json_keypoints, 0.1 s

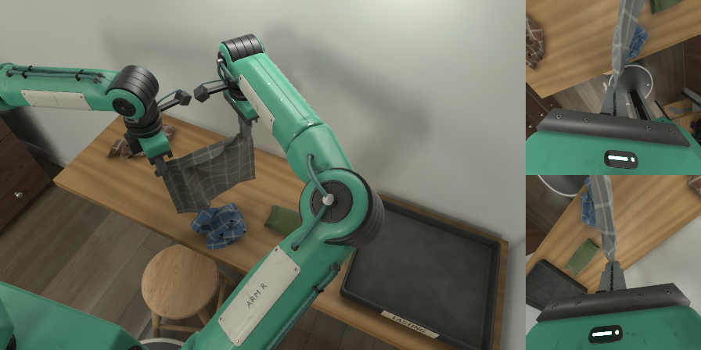R 645 -167 296, 1 0 -100, 64 77 1, 3. L 484 -24 298, 0 0 -100, -65 -76 0, 2. Base. Camera 85 -393 927, 57 18 -80, 31 -95 0
{"right": {"points": [643.6, -167.5, 416.4, 637.6, -175.8, 296.3, 652.3, -158.3, 296.5]}, "left": {"points": [483.7, -24.3, 417.5, 476.6, -32.8, 297.5, 491.2, -15.8, 297.5]}, "base": [0.0, 0.0, 0.000]}

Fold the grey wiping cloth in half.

{"right": {"points": [634.5, -190.2, 447.5, 625.9, -199.2, 327.5, 643.5, -181.3, 327.5]}, "left": {"points": [481.6, -36.5, 447.1, 473.9, -44.1, 327.1, 489.4, -28.7, 327.2]}, "base": [0.0, 0.1, 0.000]}
